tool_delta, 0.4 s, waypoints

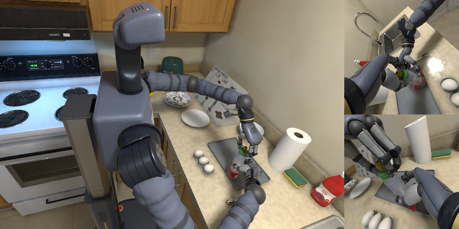R 384 698 563, -36 47 81, 91 0 40, 40, tips 15 20 124, 23 74 125, 6 75 125, -10 43 56, -22 42 51. L 381 612 565, -1 100 1, -42 -1 91, 31, tips 15 -24 124, 24 -69 125, 6 -71 125, -10 -42 56, -22 -42 51. Base. Camera 1719, 5 61 79, 100 -9 0

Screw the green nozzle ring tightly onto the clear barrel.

R500499500500500500485t501520495i499490499m500490498r500500500l500500500 L500498501501500578486t500482495i499508498m500510497r500498500l500500500 B500500500
